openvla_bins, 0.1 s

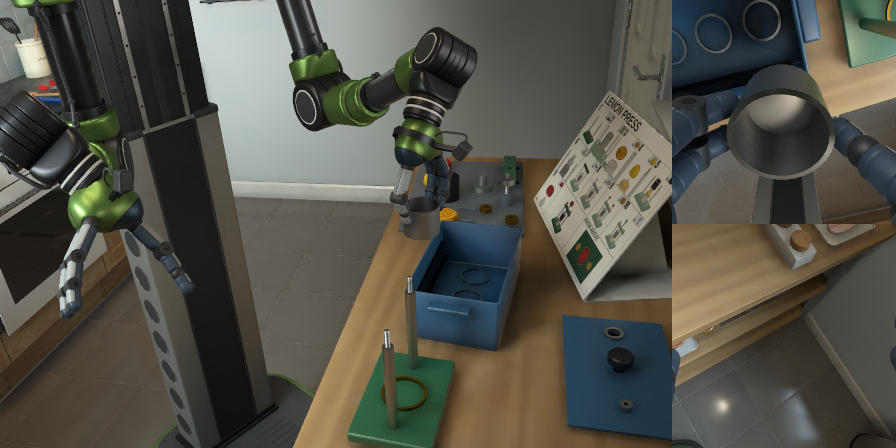R -248 81 748, 36 90 -25, -71 8 -70, 126, tips 0 -75 146, 12 74 147, -12 74 147. L 137 -25 999, 9 87 49, -66 42 -62, 52, tips 0 34 145, 12 -35 147, -12 -35 147. Base. Camera 707, -9 -88 -47

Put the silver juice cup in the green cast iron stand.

128 128 128 128 128 128 255 128 128 128 128 128 128 128 128 128 122 133 111 129 136 131 76 128 128 128 128 128 128 128 128 128 128 128 128
